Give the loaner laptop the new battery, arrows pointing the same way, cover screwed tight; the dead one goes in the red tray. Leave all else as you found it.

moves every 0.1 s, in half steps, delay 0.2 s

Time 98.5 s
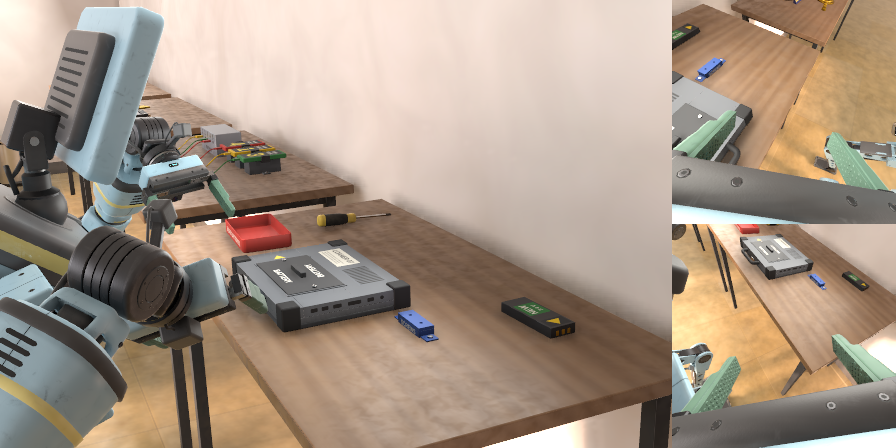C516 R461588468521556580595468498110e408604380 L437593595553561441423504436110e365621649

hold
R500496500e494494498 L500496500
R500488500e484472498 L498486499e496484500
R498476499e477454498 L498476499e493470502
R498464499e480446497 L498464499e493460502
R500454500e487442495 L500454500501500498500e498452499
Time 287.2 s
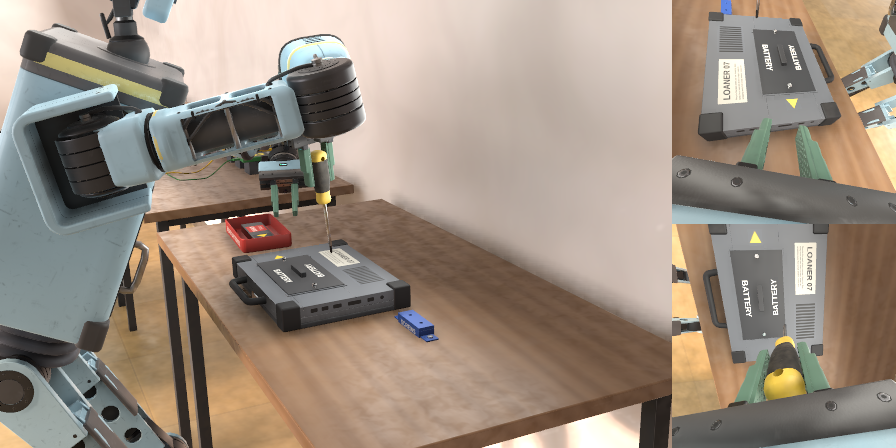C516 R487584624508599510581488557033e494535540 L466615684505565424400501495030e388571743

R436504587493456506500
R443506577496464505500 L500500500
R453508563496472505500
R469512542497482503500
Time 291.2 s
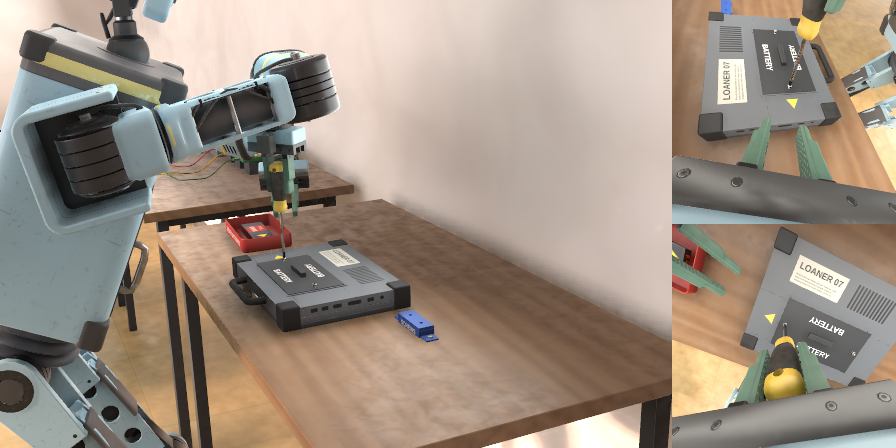C516 R468595653504600503572499431033e484535577 L466615684505565424400501495030e388571743

R501506498500620500500
R499508497498616499500
R499508497497612501500e495498507
R499504497499596502500e498502506
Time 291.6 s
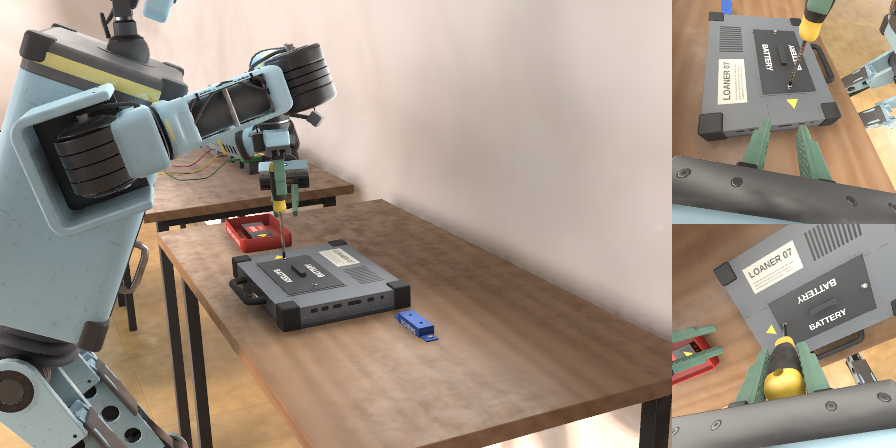C516 R468595653506600500493500400033e483531579 L466615684505565424400501495030e388571743

R499498497499554502500
R500492500500502500500
R500492500500442500500
R499494502500402500500
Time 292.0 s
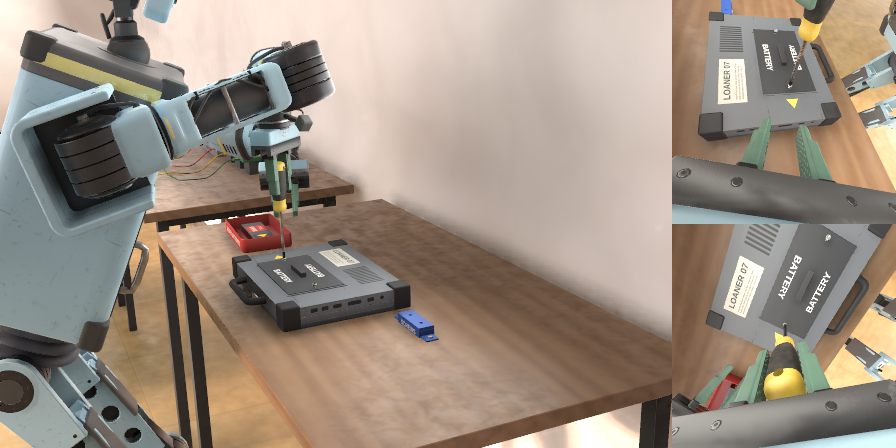C516 R468595652505600498451501413033e482531579 L466615684505565424400501495030e388571743

R501498503500386500500
R501498503501384498500
R499500502501382498500
R499500502502384501500
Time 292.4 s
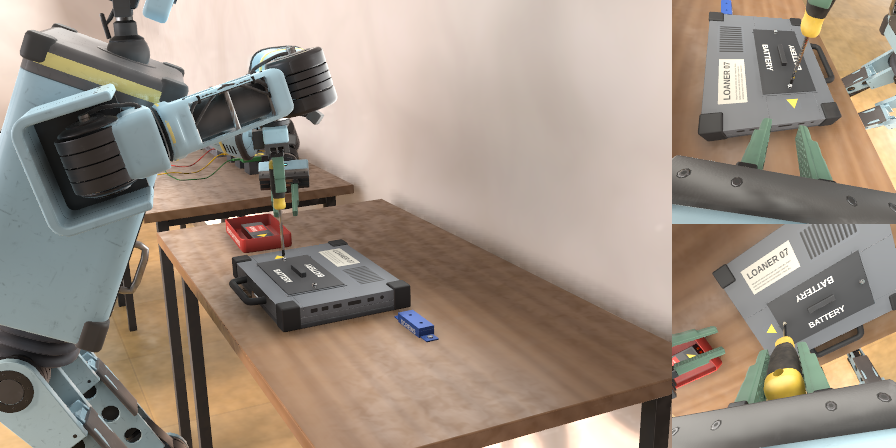C516 R468594653505600500521499402033e484533578 L466615684505565424400501495030e388571743

R497500501502386501500
R497500501501386498500
R497500501501386498500
R499500502500388500500
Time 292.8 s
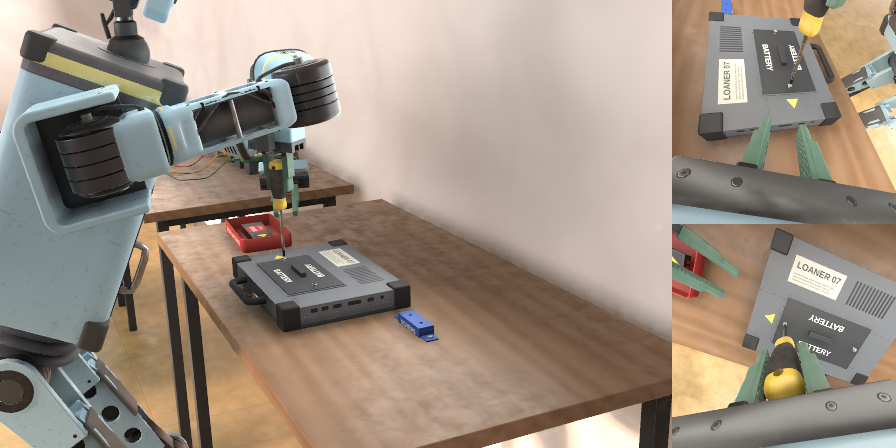C516 R468594653503600504588499453033e485537577 L466615684505565424400501495030e388571743

R500498500500388500500
R498498499500388500500
R499500497500388500500
R498500499502388501500
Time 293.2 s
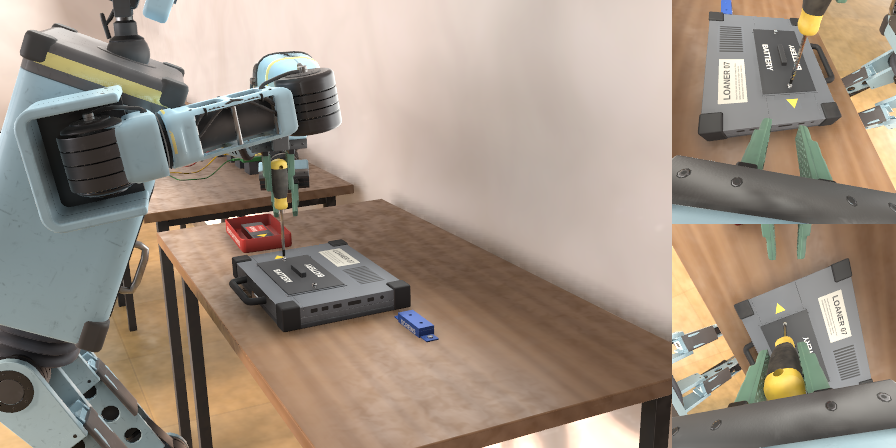C516 R467594653500600503594499535033e486541577 L466615684505565424400501495030e388571743

R498500499502388501500
R499500497501388498500
R499500497501386498500
R499500497500384500500
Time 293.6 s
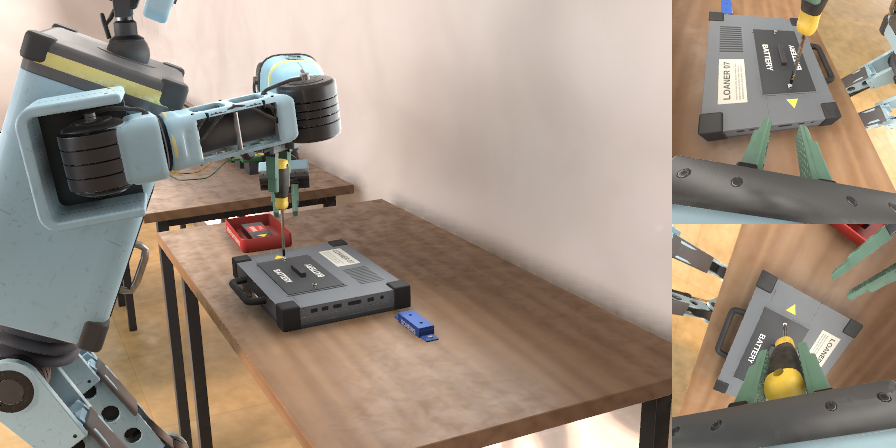C516 R467594653497600501537500593033e486544577 L466615684505565424400501495030e388571743

R501500498500382500500
R503500499500382500500
R503500499501382498500
R503500499501384498500
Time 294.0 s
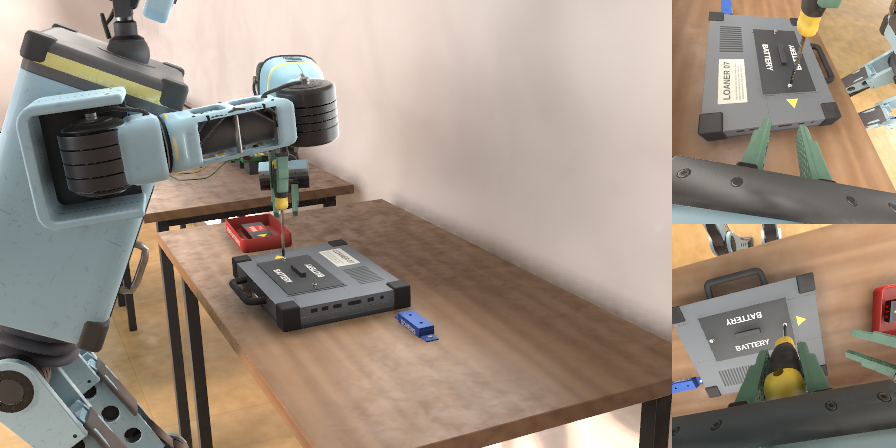C516 R467594652498600497453501588033e485546579 L466615684505565424400501495030e388571743

R501504498500418500500
R500512500500464500500
R500512500
hold
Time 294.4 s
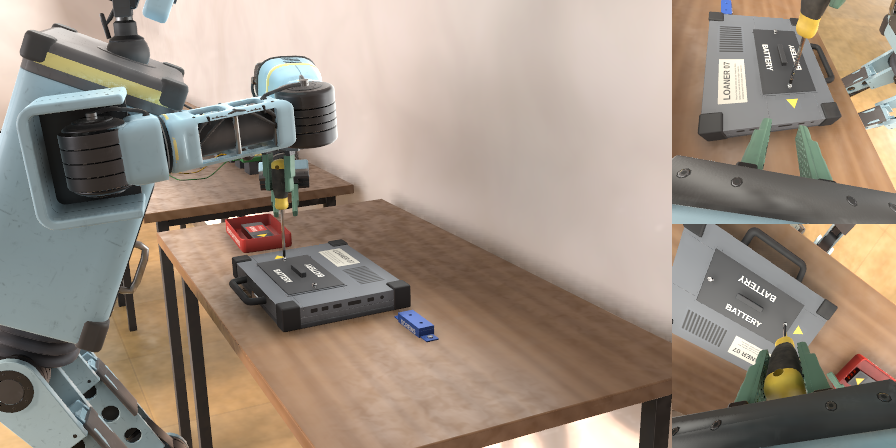C516 R467595652500600495407502537033e485546580 L466615684505565424400501495030e388571743

hold
R500506500500550500500
R500506500499600502500e503492493
R499506502499618502500
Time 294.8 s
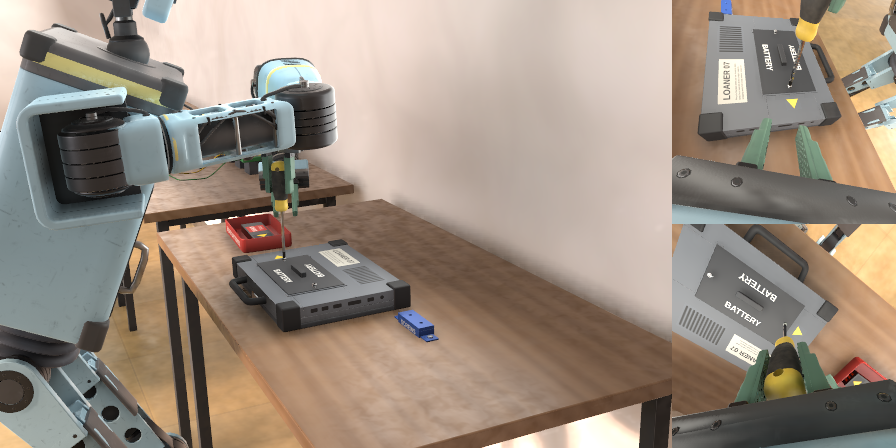C516 R467596652500600496408502540033e485547580 L466615684505565424400501495030e388571743

R499506502497618501500
R497506501498620499500
R499506502500620500500
R499506502500618500500
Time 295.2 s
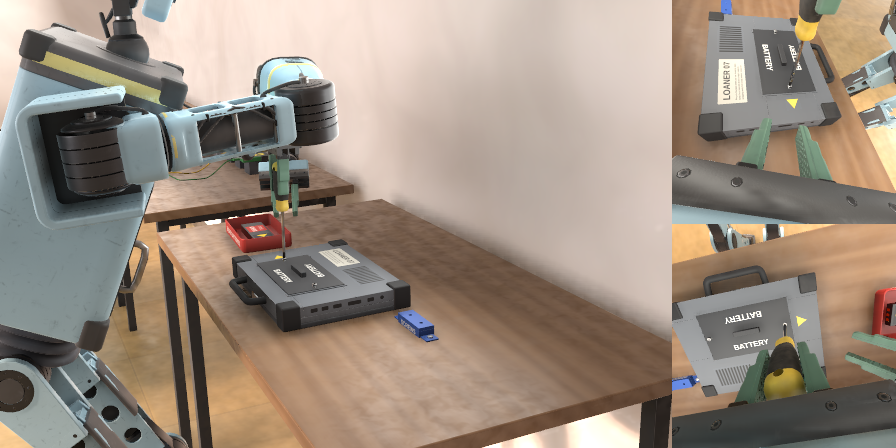C516 R467596653497600498470501595033e485545579 L466615684505565424400501495030e388570743

R501506503499616502500
R501506503499616502500
R502506501500614500500
R502506501500614500500
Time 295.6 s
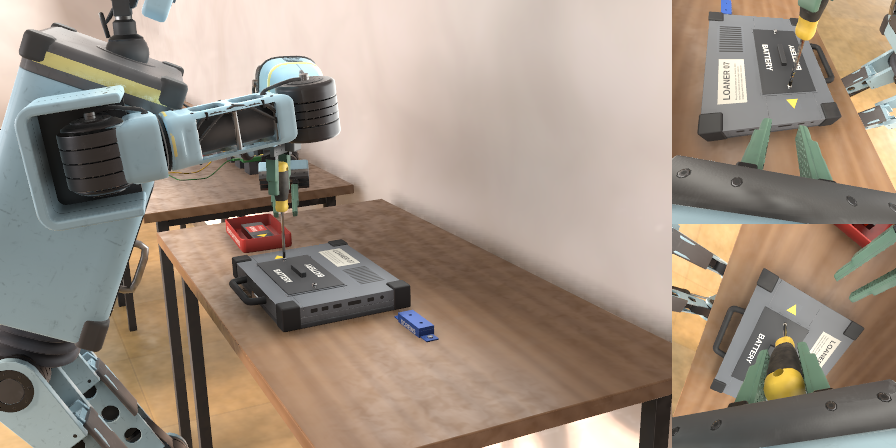C516 R467596653498600502562500579033e486544577 L466615684505565424400501495030e388570743

R502506501500614500500
R502506501500614500500
R502506501499616502500
R503506499499616502500
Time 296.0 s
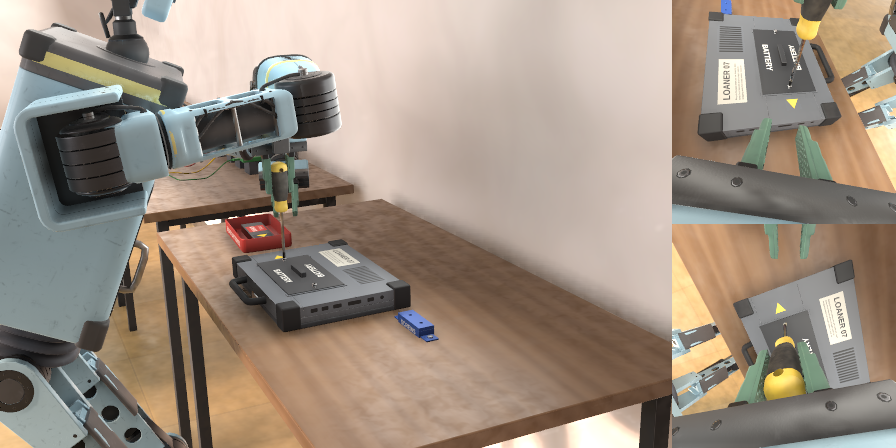C516 R467596653501600504600499507033e486541577 L466615684505565424400501495030e388570743

R503506499500614500500
R501506498498616499500
R501506498498618499500
R501506498497620501500
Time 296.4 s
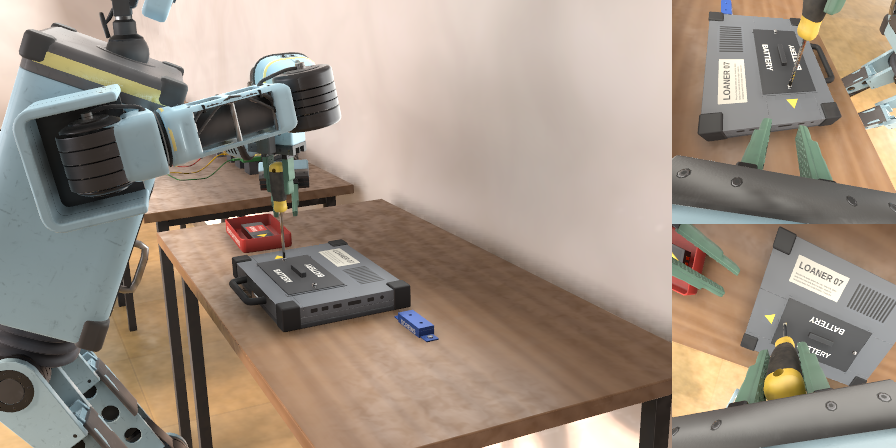C516 R468596653504600503571499429033e485539577 L466615684505565424400501495030e388570743

R501506498499620502500
R501508496500620500500
R499508497498620499500
R499504497497594501500
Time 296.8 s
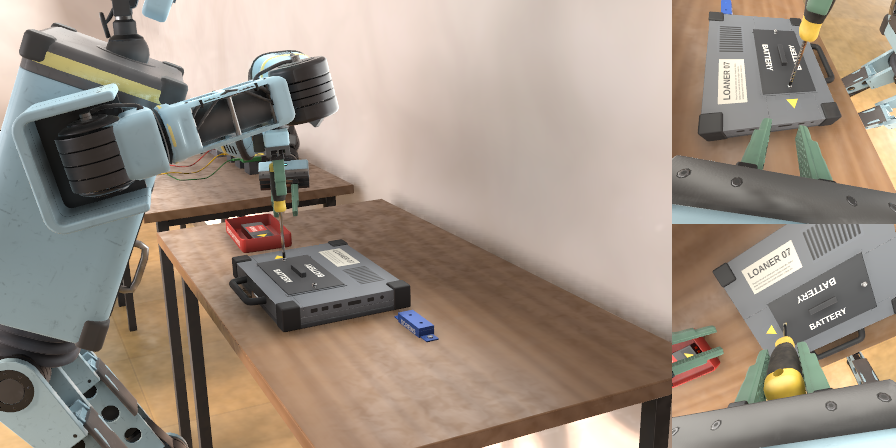C516 R468596653506600500490500400033e484536578 L466615684505565424400501495030e388570743

R501496498499546502500
R501492498499488502500
R500492500500430500500
R499496502501394498500
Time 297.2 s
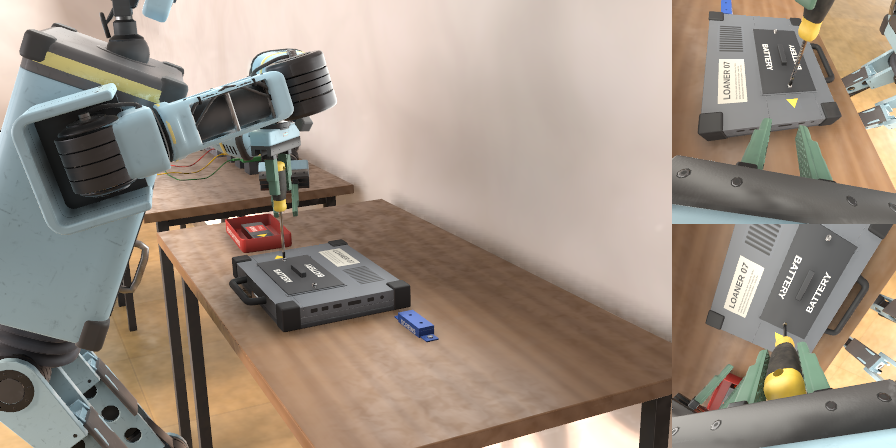C516 R468595652505600498457500410033e483535579 L466615684505565424400501495030e388570743

R499498502501384498500
R501500503500382500500
R501500503502384501500
R499500502502384501500
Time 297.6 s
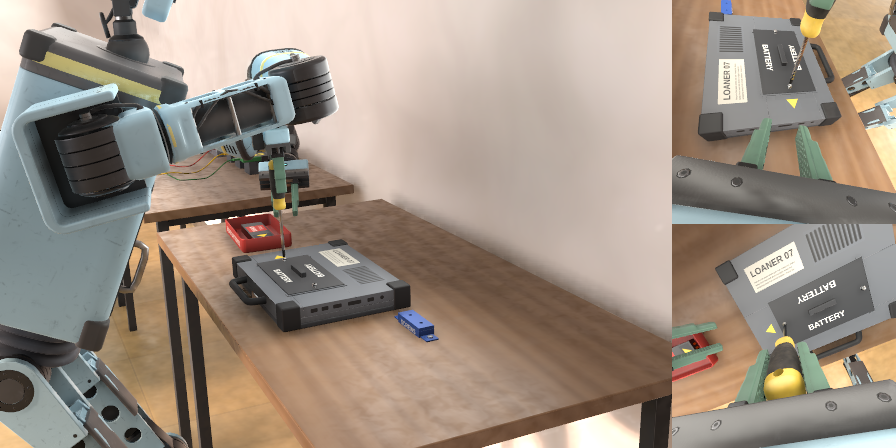C516 R468595653505600501538499408033e485537578 L466615684505565424400501495030e388570743

R497500501500386500500
R497500501500388500500
R497498501503388499500
R498500499503388499500
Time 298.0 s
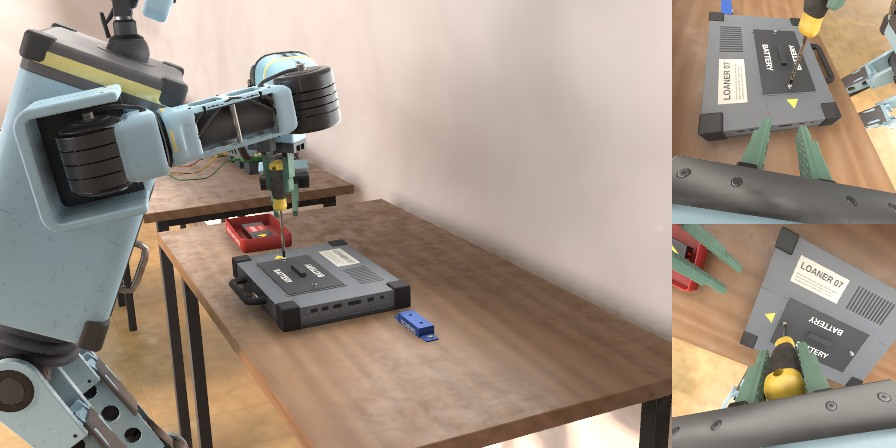C516 R467595653502600503595499468033e486541577 L466615684505565424400501495030e388570743

R498500499500388500500
R500500500500388500500
R498500499500386500500
R498500499501388498500
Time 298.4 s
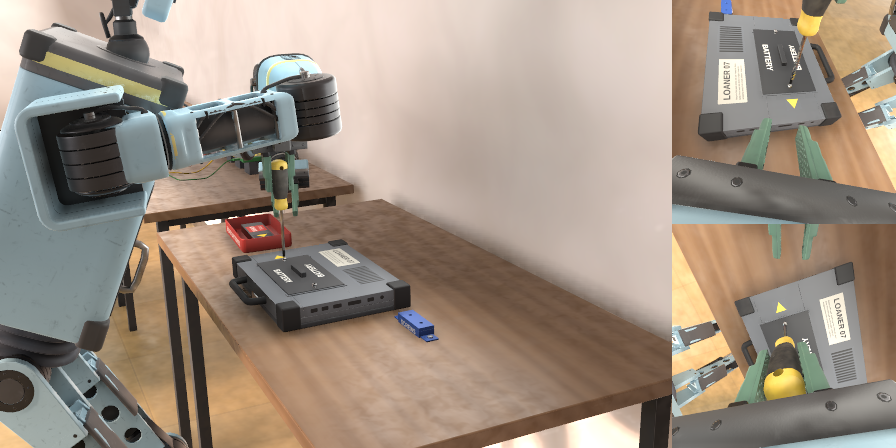C516 R467595653499600503587500550033e486544577 L466615684505565424400501495030e388570743

R498500499501388498500
R499500497500388500500
R501498498500386500500
R501498498502382501500
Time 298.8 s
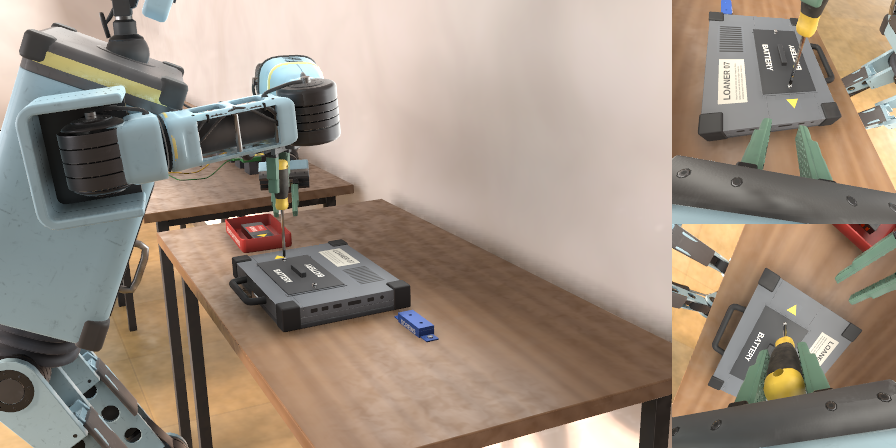C516 R467595653498600500531500595033e486545578 L466615684505565424400501495030e388570743

R501500498500382500500
R501502498500382500500
R501500498501382498500
R503500499501390498500
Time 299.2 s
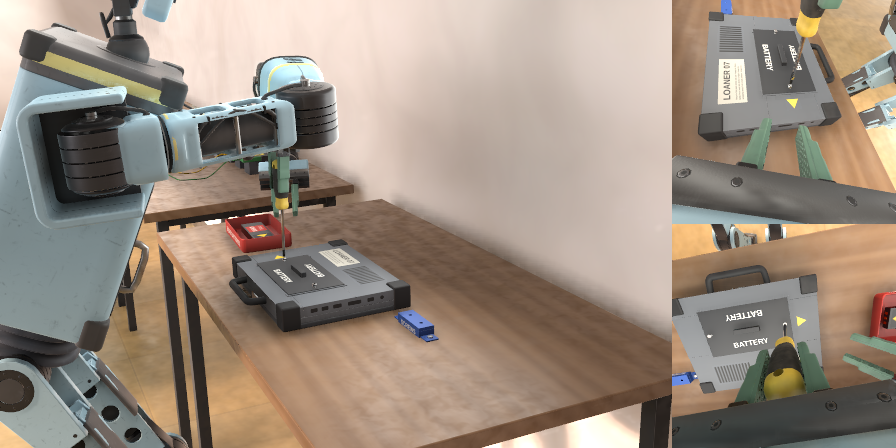C516 R467595652498600497447501585033e485546579 L466615684505565424400501495030e388570743

R503506499500432500500
R500514500500476500500
R500510500500496500500
hold
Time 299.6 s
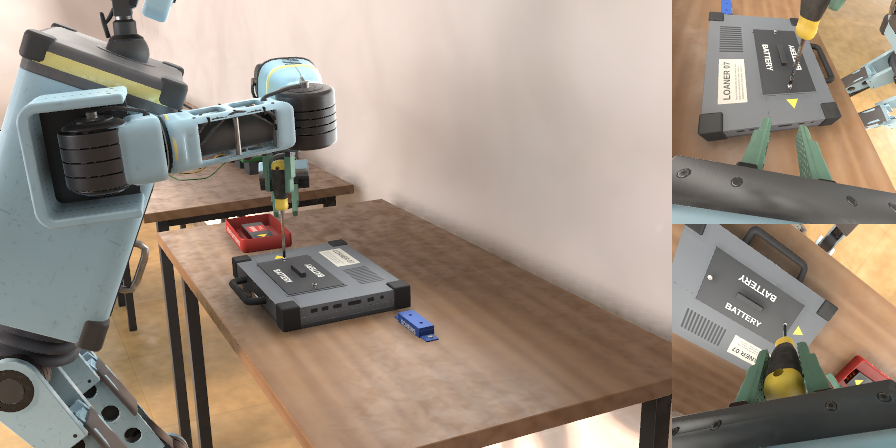C516 R467596652500600495407502537033e485547580 L466615684505565424400501495030e388570743

hold
R500506500500550500500
R498506499500600500500
R497506501500618500500e504494495
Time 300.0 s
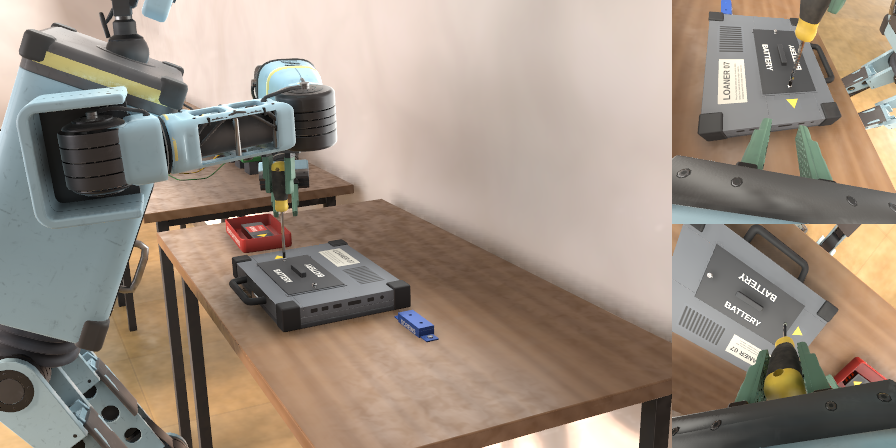C516 R467596652500600496408502540033e485548580 L466615684505565424400501495030e388570743

R499506502499618502500
R499506502499620502500
R499506502499620502500
R499506502499618502500
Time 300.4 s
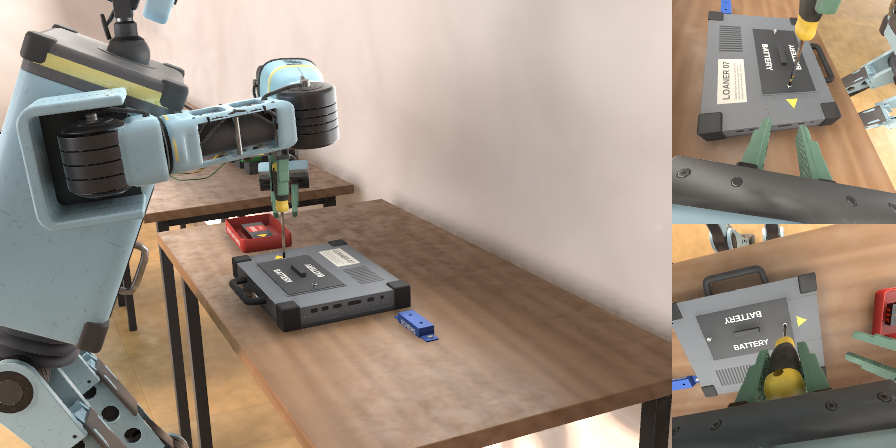C516 R467596652497600498470501595033e486547579 L466615684505565424400501495030e388571743

R501506503499616502500
R501506503500614500500
R501506503500614500500
R501506503500614500500
